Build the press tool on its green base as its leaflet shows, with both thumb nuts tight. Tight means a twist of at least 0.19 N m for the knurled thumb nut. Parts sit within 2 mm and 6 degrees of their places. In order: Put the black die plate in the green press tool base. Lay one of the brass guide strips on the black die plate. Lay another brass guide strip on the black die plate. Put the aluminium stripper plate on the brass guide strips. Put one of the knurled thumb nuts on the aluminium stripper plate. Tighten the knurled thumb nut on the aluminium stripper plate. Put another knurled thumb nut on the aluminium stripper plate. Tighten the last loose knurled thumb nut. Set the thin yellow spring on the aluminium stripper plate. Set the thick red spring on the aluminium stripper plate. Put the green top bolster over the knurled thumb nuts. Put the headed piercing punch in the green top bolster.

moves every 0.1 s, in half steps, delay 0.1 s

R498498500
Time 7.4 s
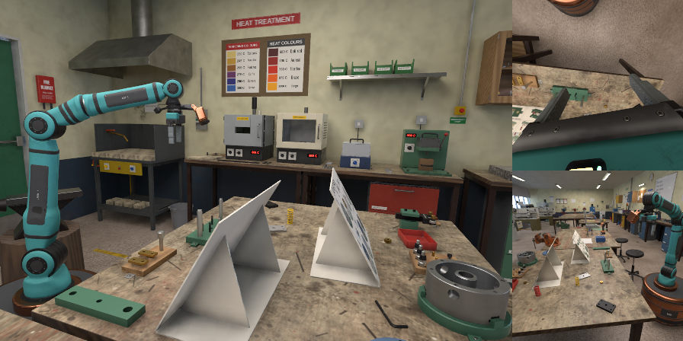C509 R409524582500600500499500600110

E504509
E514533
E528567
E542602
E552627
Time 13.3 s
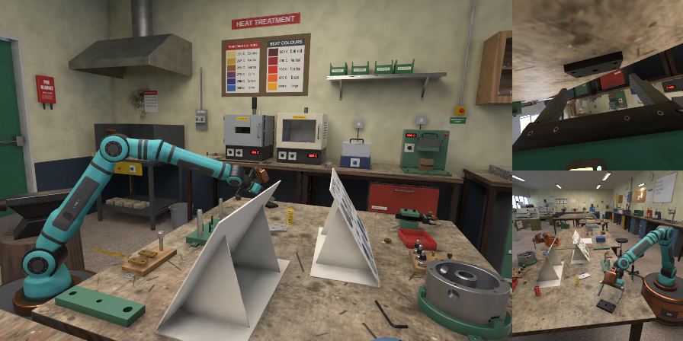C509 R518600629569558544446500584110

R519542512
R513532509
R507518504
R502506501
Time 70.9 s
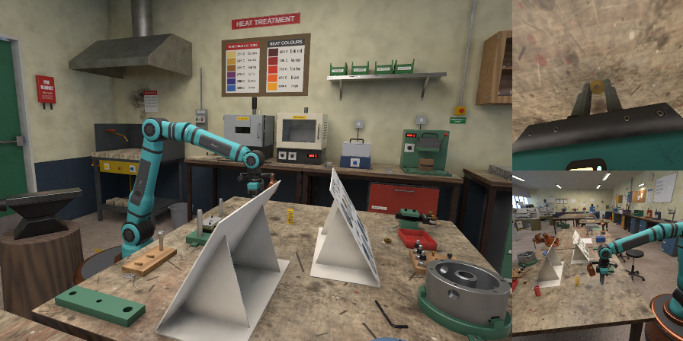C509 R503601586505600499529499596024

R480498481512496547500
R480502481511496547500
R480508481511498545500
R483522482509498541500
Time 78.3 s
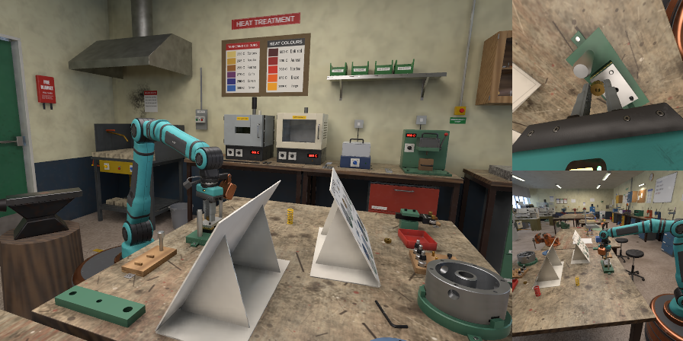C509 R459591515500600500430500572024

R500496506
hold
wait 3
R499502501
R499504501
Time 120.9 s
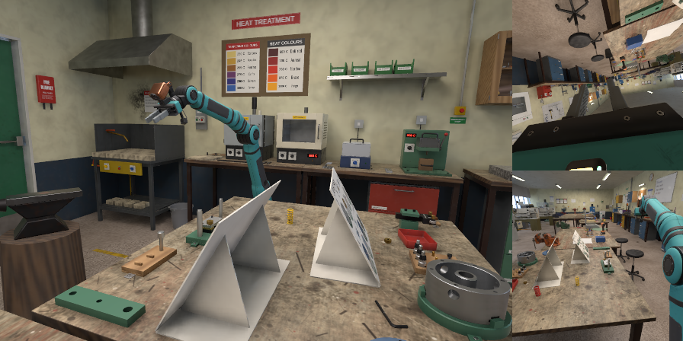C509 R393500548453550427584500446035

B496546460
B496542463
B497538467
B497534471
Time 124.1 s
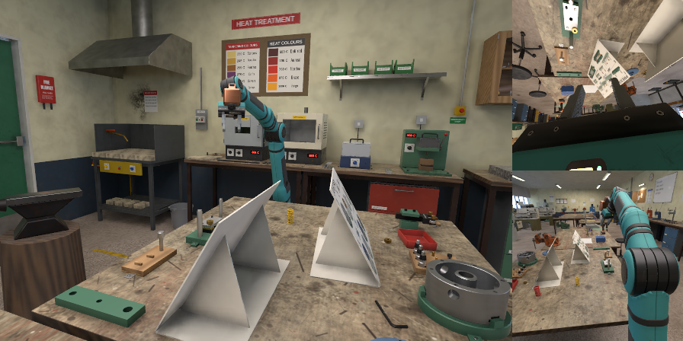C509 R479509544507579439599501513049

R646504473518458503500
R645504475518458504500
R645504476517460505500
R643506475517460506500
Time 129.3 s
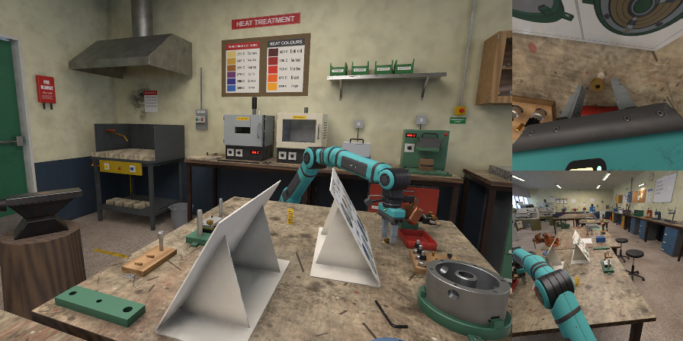C509 R628608513500600500492500600049

hold
hold
hold
R498496504500500500460
R498496502500500500460
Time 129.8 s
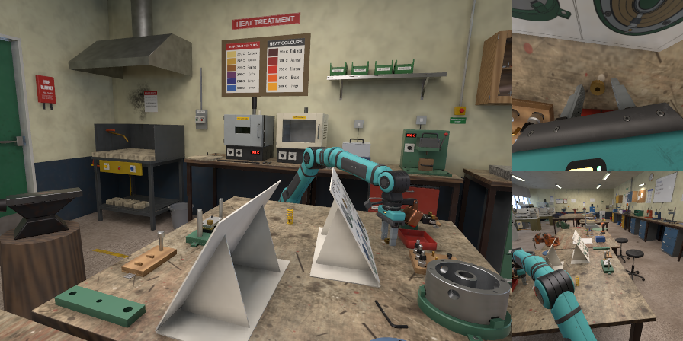C509 R628609513500600500492500600049

R498496502500500500460
R500496502500500500471
hold
hold
hold
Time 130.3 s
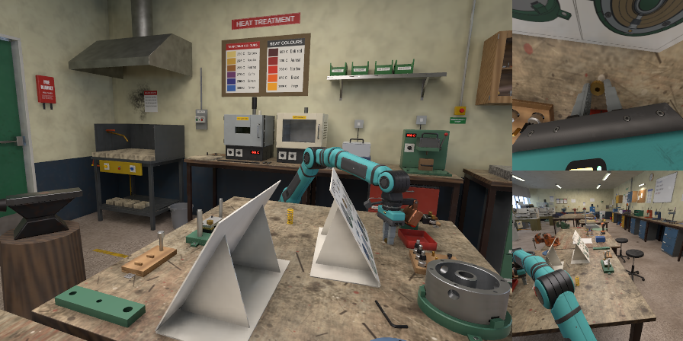C509 R628609513500600500492500600024

hold
R500478502
R500458502
R500420504
R498392506
R495366508
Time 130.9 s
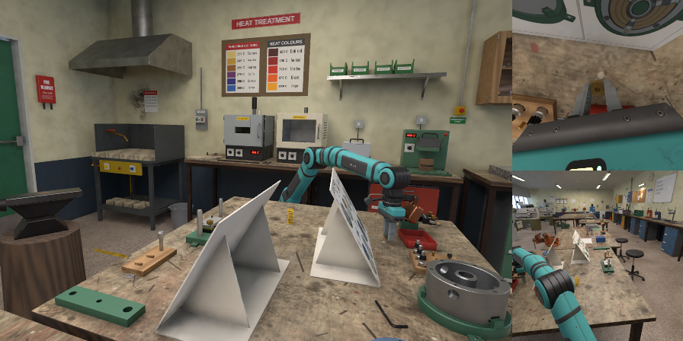C509 R628602513500600500492500600024

R491356509
R487354513
R483354515
R478356520
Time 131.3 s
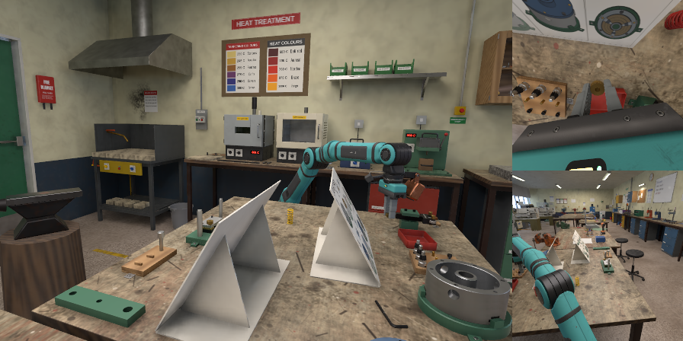C509 R626578515500600500492500600024

R472360526
R461366535
R448370542
R431384555
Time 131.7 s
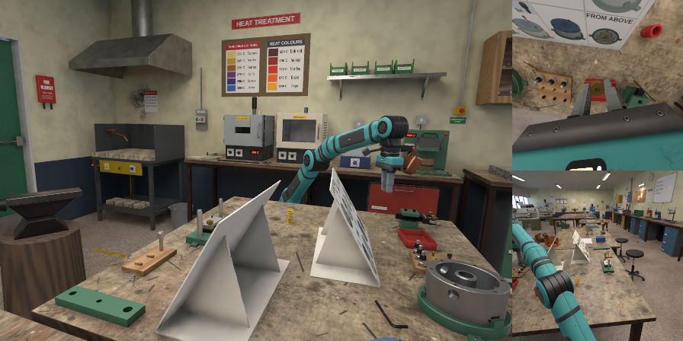C509 R622555519500600500492500600024

R418398566
R406416575
R397428578
R390438575
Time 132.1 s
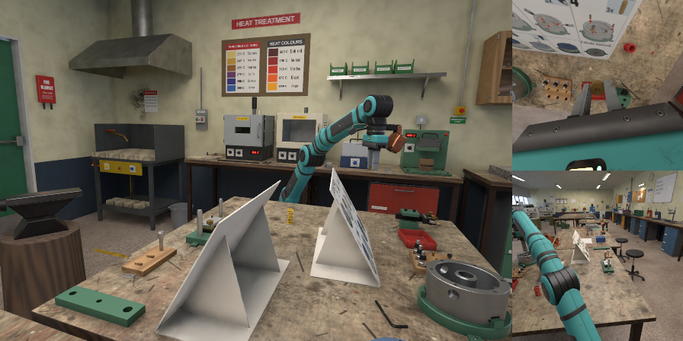C509 R608538529500600500492500600024

R386446571
R378452566
R373460560
R367470552500498502500
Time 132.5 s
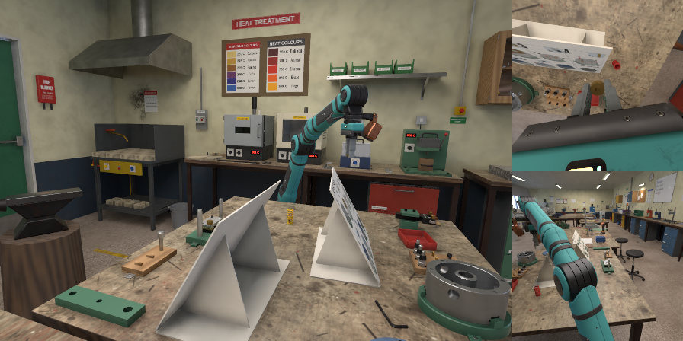C509 R588530540500600500492500600024

R364478543
R361492533
R359502524
R358516511
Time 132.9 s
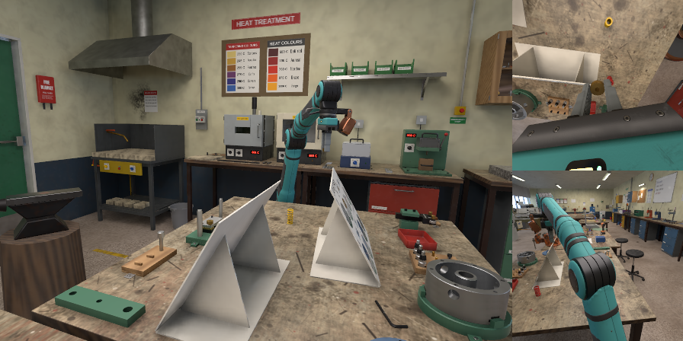C509 R568527547500600500491500600024

R359526501
R362536490
R363540484
R365544482
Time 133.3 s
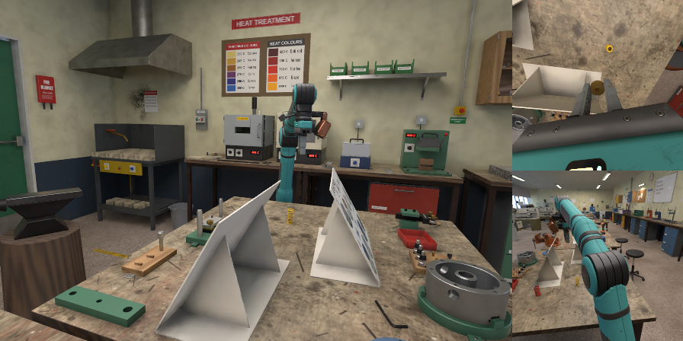C509 R542532547500600500491500600024

R365544482
R365544482
R365544482
R365542484
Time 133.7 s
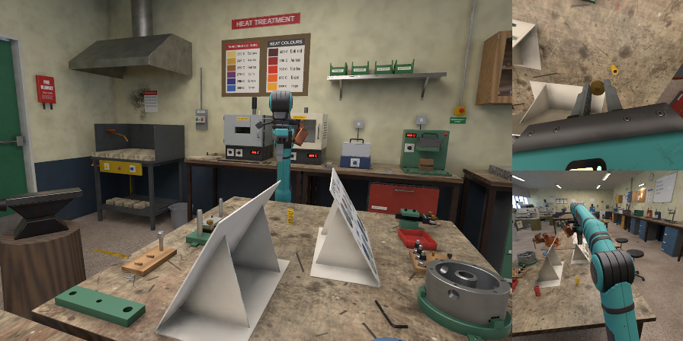C509 R519540543500600500491500600024

R365542486500498500500
R363540486
R363540487
R362538489
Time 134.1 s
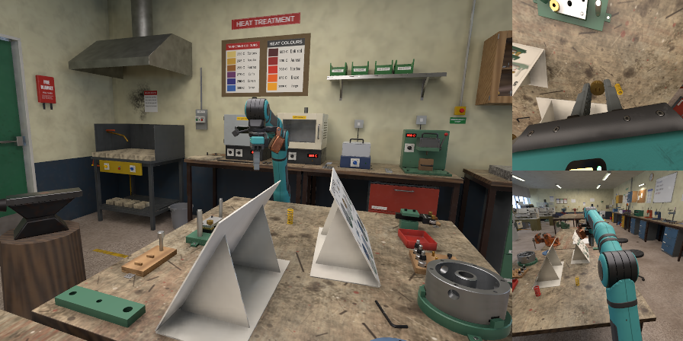C509 R496548540501600500490500600024

R364540491
R370552491
R380570492
R398592494
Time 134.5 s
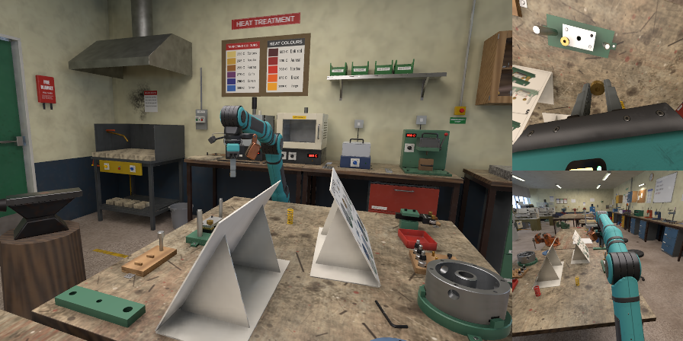C509 R476554538501600500490500600024

R418610496
R442622498498500502500
R460628500
R478616500
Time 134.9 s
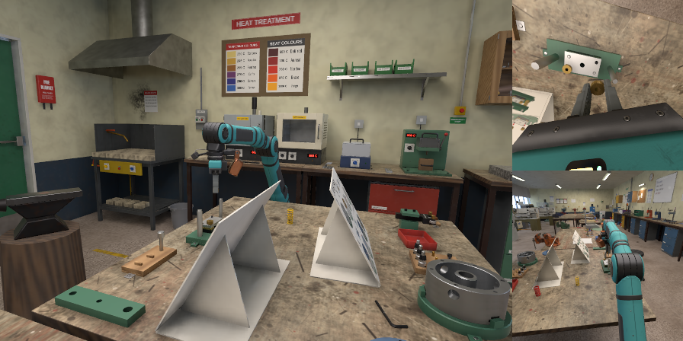C509 R460572536500600500490500600024

R490594501
R496558502
R498528502
R500506502
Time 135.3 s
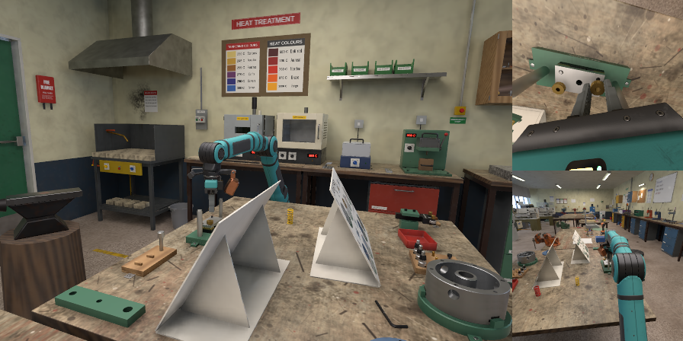C509 R457591536500600500490500600024

hold
hold
hold
R500500504
R502504504
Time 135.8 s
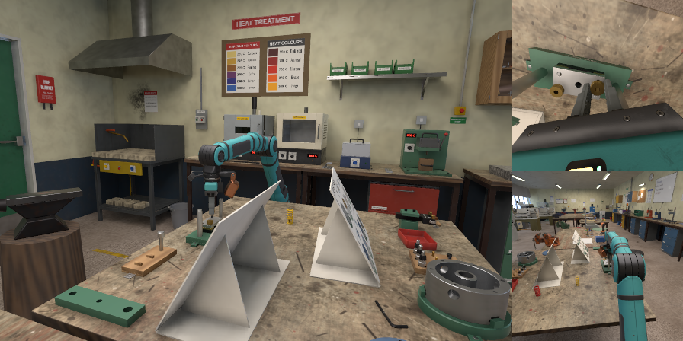C509 R457591536500600500490500600024

R502508504
R502508502
R500508502
R500506502
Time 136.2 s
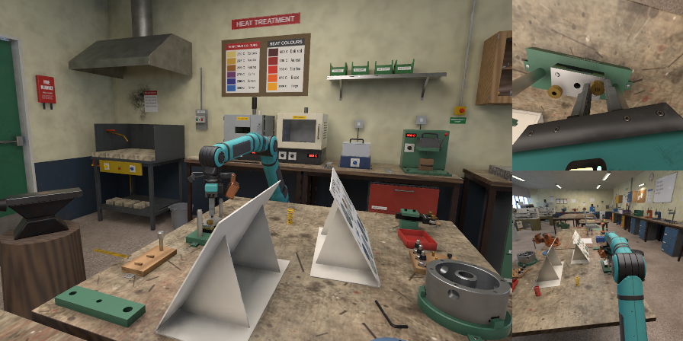C509 R458593536500600500490500600024

R500504502
R500502502
hold
R500500502
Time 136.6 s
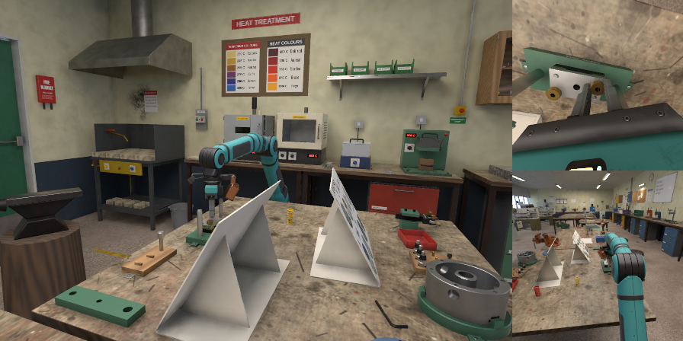C509 R458594536500600500490500600024

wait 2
R500500502500542500500
R500500502500586500500
R500500502500622500500
R500500500500630500500
R498500501500632500500
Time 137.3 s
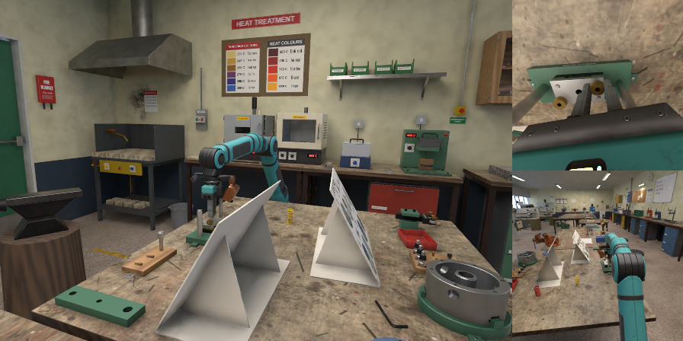C509 R458594536500600500537500593024

R498500501500632500500
R497500500498632501500
R497500500499632502500
R497500501499632502500
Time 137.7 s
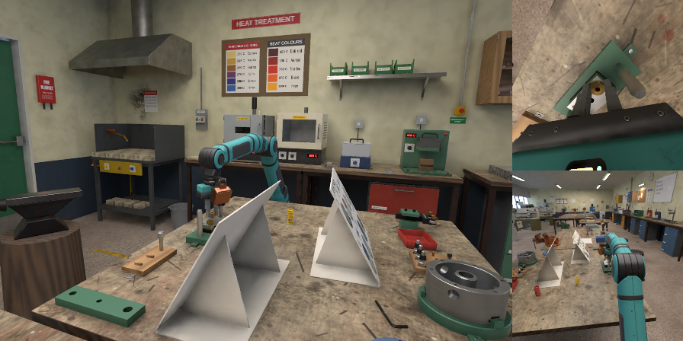C509 R458594536500600500587500550024

R497500501499634502500
R496500499500634502500
R496500500498634500500
R496500501498632500500
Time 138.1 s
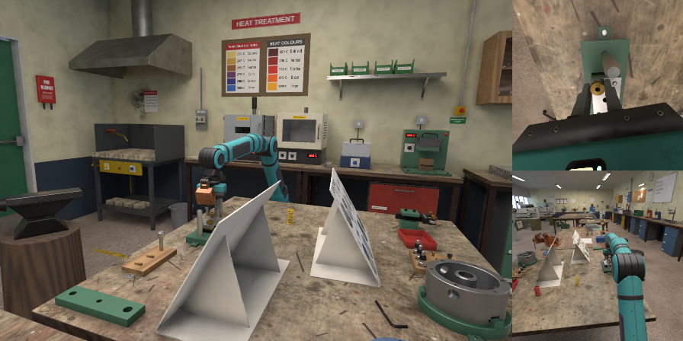C509 R458594536500600501594500466024

R496500502498632501500
R497500502500632503500
R496500502501632501500
R496500502500632500500
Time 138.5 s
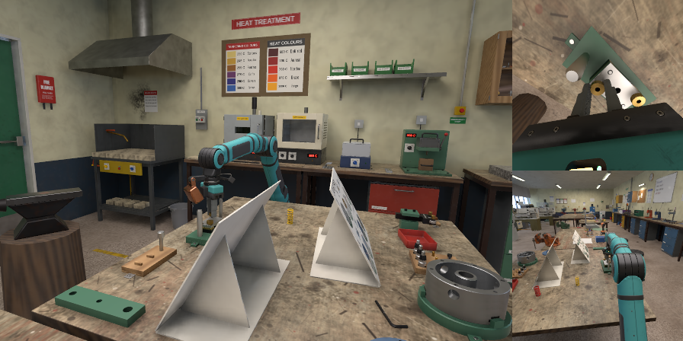C509 R458594536500600500544500410024

R497500503500634500500
R495500503500634502500
R496500504500634502500
R497500505500632502500
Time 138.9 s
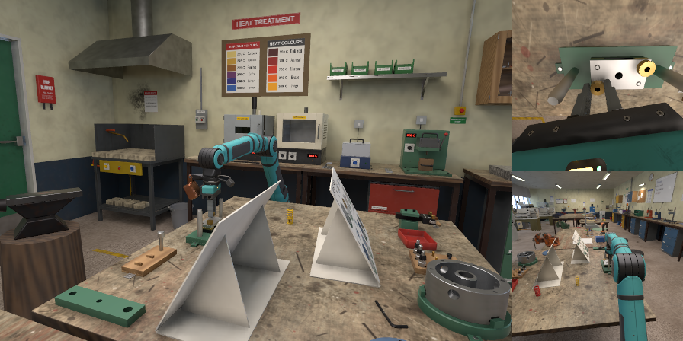C509 R457594536500600500468500405024

R498500505500632500500
R498500504500632500500
R499500504500632500500
R498500503502634501500
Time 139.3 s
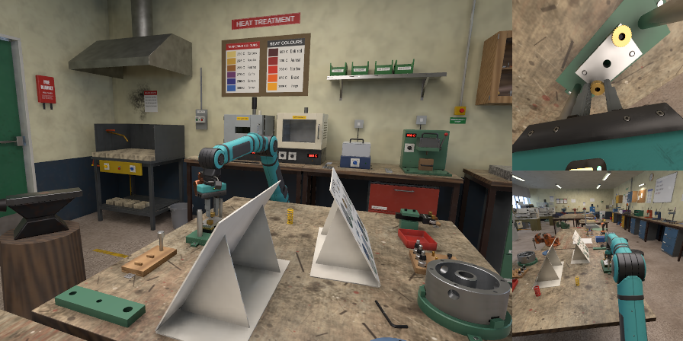C509 R458594536500600499411500454024

R498500504500626500500
R499500504500590500500
R498500504500548500500
hold
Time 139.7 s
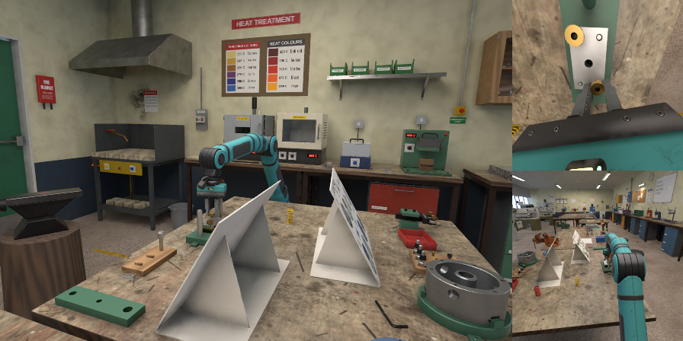C509 R458594536500600500402500517024

hold
hold
R499500504500500500510
R499500504500500500508
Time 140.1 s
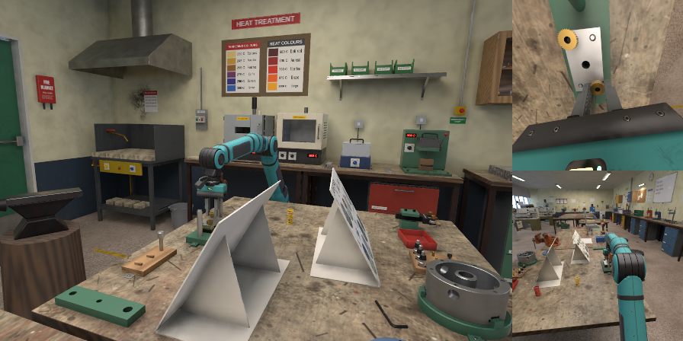C509 R458594536500600500402500521024

hold
hold
R500496502500492500500
R500496502500454500500
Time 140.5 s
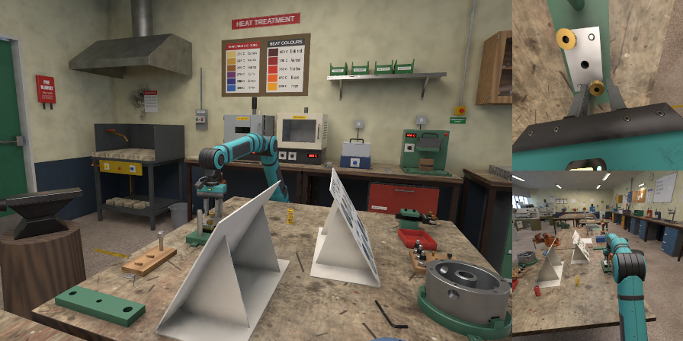C509 R457595537500600500402500521032

R498496502500410500500
R498496502500374500500
R500496502500360500500
R500496502500358500500
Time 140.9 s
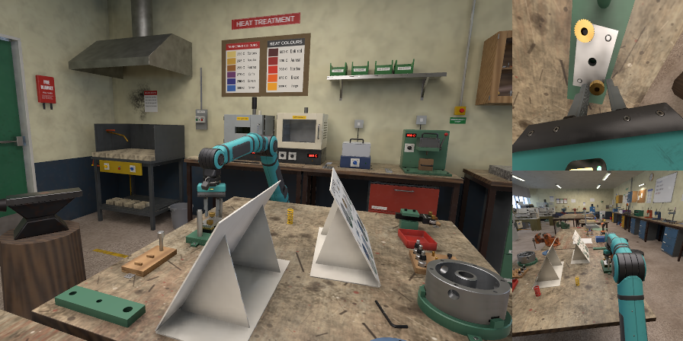C509 R457595537500600500402500480032

R501496503500358500500
R500496503500358500500
R500498503499358501500
R499498503498358501500
